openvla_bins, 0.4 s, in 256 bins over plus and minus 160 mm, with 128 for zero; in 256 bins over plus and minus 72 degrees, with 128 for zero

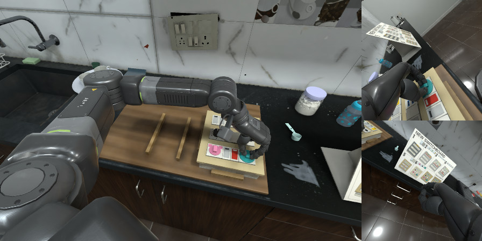R 561 296 141, 2 69 72, 38 -67 64, 0, tips 33 78 95, 28 110 121, 5 40 64, -10 38 59, -22 38 55. L 208 100 537, 5 70 72, -96 -15 21, 6, tips 15 -35 124, 24 -57 126, 7 -57 125, -10 -43 56, -22 -42 51. Base. Head 38 44. Camera 540, -2 -70 -72

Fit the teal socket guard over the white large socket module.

128 128 128 128 128 128 0 128 128 128 128 128 128 128 128 128 128 128 128 128 128 128 128 127 127 127 128 129 19 126 147 135 130 118 132 130 118 133 128 128 128 128 128 128 128 128 128 128 128
